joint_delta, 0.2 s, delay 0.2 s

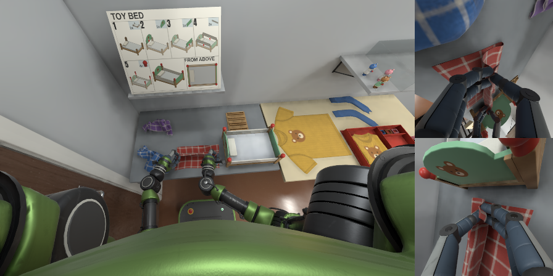R joints -55 -17 96 -86 -60 -108, 423 -70 63, 64 -35 -69, -77 -25 -58, 0, tips 0 -8 145, 12 4 147, -12 4 147. L joints 11 -30 104 97 -33 90, 420 157 53, 54 -39 -74, 77 -11 62, 0, tips 0 19 143, 12 7 143, -12 7 143. Torso joints 667. Base. Camera 96 -4 894, 47 -3 -88, -6 -100 0

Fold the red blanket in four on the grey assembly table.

R482503475531475519501t500521489i500480490m500483491 L505490480481494489500t500488496i500508495m500508495 B500500500
